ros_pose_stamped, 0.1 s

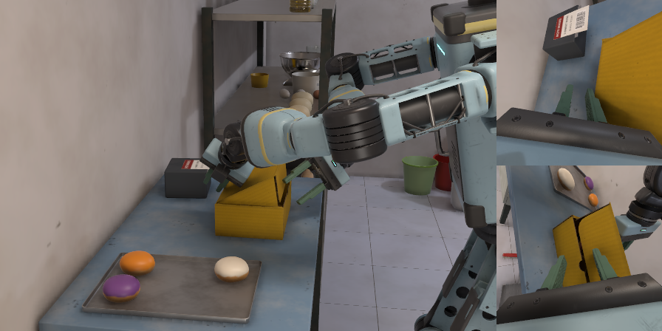R 426 124 88, 70 53 -48, 56 1 83, 50. L 619 130 93, 46 -53 -71, -85 -3 -53, 24. Base. Camera 276 1469 589, 18 -93 -31, -98 -19 0
right_pose: {position: {x: 0.4264, y: 0.1238, z: 0.0876}, orientation: {x: 0.508, y: 0.695, z: 0.486, w: 0.147}}
right_gripper: {position: 0.0500}
left_pose: {position: {x: 0.6190, y: 0.1296, z: 0.0931}, orientation: {x: -0.608, y: 0.698, z: -0.380, w: 0.000}}
left_gripper: {position: 0.0244}
base: {forward: 0.0000, left: 0.0000, turn_left: 0.000}

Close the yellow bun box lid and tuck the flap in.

right_pose: {position: {x: 0.4194, y: 0.1245, z: 0.0803}, orientation: {x: 0.511, y: 0.697, z: 0.482, w: 0.143}}
right_gripper: {position: 0.0503}
left_pose: {position: {x: 0.6179, y: 0.1296, z: 0.0928}, orientation: {x: -0.582, y: 0.696, z: -0.419, w: 0.045}}
base: {forward: 0.0001, left: -0.0001, turn_left: 0.000}
